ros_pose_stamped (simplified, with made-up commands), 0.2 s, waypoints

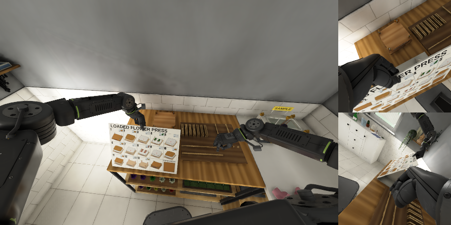R 354 -311 1041, -11 23 -97, 26 95 19, 0, tips 18 37 67, 15 40 104, 5 36 63, -9 34 55, -19 33 50. L 537 65 1070, -59 -12 -80, -80 20 56, 0, tips 13 -32 104, 20 -41 105, 4 -42 105, -8 -36 47, -18 -35 43. Base. Head -10 46. Camera 132 -15 1598, 69 -12 -72, -17 -99 0
right_pose: {position: {x: 0.3539, y: -0.3114, z: 1.0408}, orientation: {x: -0.123, y: -0.984, z: -0.107, w: 0.072}}
right_gripper: {position: 0.0000}
right_thumb: {thumb_x: 0.0178, thumb_y: 0.0374, thumb_z: 0.0672}
right_index: {index_x: 0.0147, index_y: 0.0399, index_z: 0.1044}
right_middle: {middle_x: 0.0054, middle_y: 0.0361, middle_z: 0.0626}
right_ring: {ring_x: -0.0086, ring_y: 0.0338, ring_z: 0.0552}
right_little: {little_x: -0.0186, little_y: 0.0329, little_z: 0.0501}
left_pose: {position: {x: 0.5367, y: 0.0652, z: 1.0700}, orientation: {x: 0.613, y: -0.724, z: -0.153, w: 0.278}}
left_gripper: {position: 0.0000}
left_thumb: {thumb_x: 0.0125, thumb_y: -0.0318, thumb_z: 0.1042}
left_index: {index_x: 0.0204, index_y: -0.0408, index_z: 0.1050}
left_middle: {middle_x: 0.0044, middle_y: -0.0418, middle_z: 0.1046}
left_ring: {ring_x: -0.0082, ring_y: -0.0360, ring_z: 0.0469}
left_little: {little_x: -0.0183, little_y: -0.0347, little_z: 0.0431}
base: {forward: 0.0000, left: 0.0000, turn_left: 0.000}
head: {pan: -0.171, tilt: 0.798}

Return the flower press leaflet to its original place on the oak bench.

right_pose: {position: {x: 0.3546, y: -0.3116, z: 1.0406}, orientation: {x: -0.123, y: -0.984, z: -0.107, w: 0.072}}
right_thumb: {thumb_x: 0.0178, thumb_y: 0.0375, thumb_z: 0.0672}
right_index: {index_x: 0.0140, index_y: 0.0404, index_z: 0.1043}
right_middle: {middle_x: 0.0052, middle_y: 0.0369, middle_z: 0.0634}
right_ring: {ring_x: -0.0086, ring_y: 0.0338, ring_z: 0.0551}
right_little: {little_x: -0.0186, little_y: 0.0330, little_z: 0.0501}
left_pose: {position: {x: 0.5380, y: 0.0651, z: 1.0674}, orientation: {x: 0.613, y: -0.723, z: -0.153, w: 0.277}}
left_thumb: {thumb_x: 0.0150, thumb_y: -0.0487, thumb_z: 0.0967}
left_index: {index_x: 0.0169, index_y: -0.0328, index_z: 0.1010}
left_middle: {middle_x: 0.0044, middle_y: -0.0353, middle_z: 0.1006}
left_ring: {ring_x: -0.0083, ring_y: -0.0353, ring_z: 0.0466}
left_little: {little_x: -0.0178, little_y: -0.0340, little_z: 0.0437}
base: {forward: 0.0001, left: -0.0001, turn_left: 0.000}
